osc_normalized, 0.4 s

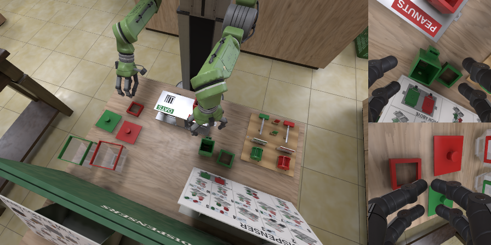R 422 -198 914, 53 0 -85, 85 0 53, 3, tips 18 -10 147, 18 10 147, -18 15 147, -18 -15 147. L 484 191 966, 0 6 -100, -56 83 5, 79, tips 18 47 147, 18 -47 146, -18 -47 147, -18 47 146. Base. Camera 743 217 1575, -37 -17 -91, -34 94 -4

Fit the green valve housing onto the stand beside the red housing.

[0.002, 0.000, -0.001, 0.000, 0.000, 0.000, 0.94, 0.000, 0.000, 0.000, 0.000, 0.000, 0.000, 0.000, 0.000, 0.000, 0.000, 0.000, 0.000, 0.232, 0.114, -0.252, -0.079, 0.046, -0.616, -0.25, 0.000, 0.000, 0.000, 0.000, 0.000, 0.000, 0.000, 0.000, 0.000, 0.000, 0.000, 0.000, 0.000, 0.000, 0.000]
